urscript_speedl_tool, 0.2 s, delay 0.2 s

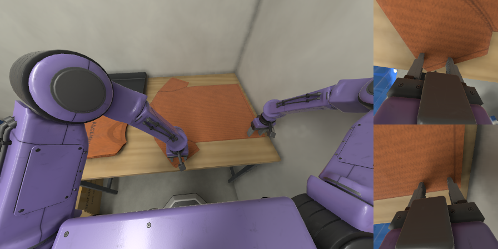R 397 625 378, 0 100 0, 100 0 10, 57. L -42 624 228, 0 100 0, 100 0 9, 57. Base. Head -5 55. Camera 1439, 0 82 58, 100 0 0

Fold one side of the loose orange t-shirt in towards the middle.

speedl(in_tool([0.000, 0.000, 0.000, -0.01, 0.02, 0.00]), a=5) # right
rq_move(120) # right
speedl(in_tool([0.000, 0.000, 0.000, -0.02, 0.01, -0.05]), a=5) # left
rq_move(120) # left
set_base([0.000, 0.000, 0.00])
set_head([0.00, 0.00])
